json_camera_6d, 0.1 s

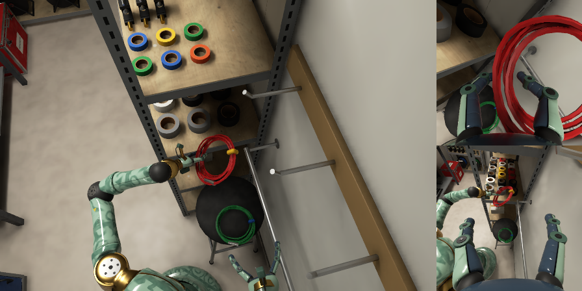R 75 218 644, -13 -58 80, 95 -29 -5, 83, tips 0 -50 96, 0 49 97. L -54 29 1098, 76 -33 56, 63 18 -76, 19, tips 0 15 95, 0 -15 94. Camera 1579, -1 -44 -90
{"right": {"position": [0.075, 0.218, 0.644], "rotation": [-0.264, -0.762, -0.592, 0.955, -0.292, -0.050], "gripper": 0.083, "thumb": [0.000, -0.050, 0.096], "index": [0.000, 0.049, 0.097]}, "left": {"position": [-0.054, 0.029, 1.098], "rotation": [-0.151, -0.928, -0.341, 0.630, 0.176, -0.756], "gripper": 0.019, "thumb": [0.000, 0.015, 0.095], "index": [0.000, -0.015, 0.094]}}

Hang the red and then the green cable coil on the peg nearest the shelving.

{"right": {"position": [0.075, 0.218, 0.644], "rotation": [-0.263, -0.762, -0.592, 0.955, -0.292, -0.049], "gripper": 0.083, "thumb": [0.000, -0.049, 0.096], "index": [0.000, 0.049, 0.097]}, "left": {"position": [-0.056, -0.001, 1.050], "rotation": [-0.234, -0.906, -0.352, 0.561, 0.170, -0.810], "gripper": 0.003, "thumb": [0.000, -0.021, 0.064], "index": [0.000, 0.026, 0.052]}}
